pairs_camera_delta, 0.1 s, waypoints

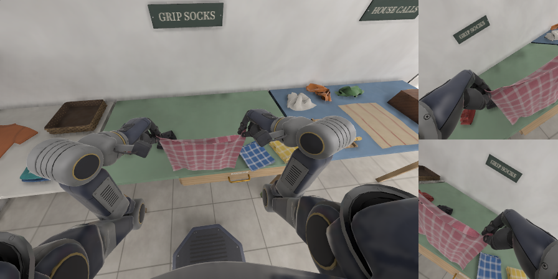R 115 -23 474, -27 40 88, -24 -91 34, 0, tips 13 42 124, 23 52 126, 6 51 126, -13 47 122, -28 49 109. L -168 2 453, 21 36 91, -1 93 -36, 0, tips 14 -52 120, 18 -58 126, 4 -51 124, -11 -46 120, -28 -51 110. Base. Camera 1491, 0 -61 -79

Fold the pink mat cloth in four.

R: position x=+0 y=+13 z=+1 rotation rx=+1.6 ry=-0.6 rz=+0.1 thumb thumb_x=+6 thumb_y=+32 thumb_z=-17 index index_x=-4 index_y=-21 index_z=-10 middle middle_x=-1 middle_y=-10 middle_z=-5 ring ring_x=+0 ring_y=+1 ring_z=+0 little little_x=+0 little_y=+1 little_z=+0 | L: position x=+0 y=+15 z=+1 rotation rx=+1.5 ry=+0.4 rz=+0.1 thumb thumb_x=+5 thumb_y=-18 thumb_z=-10 index index_x=+3 index_y=+20 index_z=-9 middle middle_x=+1 middle_y=+5 middle_z=-2 ring ring_x=+0 ring_y=-1 ring_z=+0 little little_x=+0 little_y=+0 little_z=+0 | base forward=+0 left=+0 turn_left=+0.0
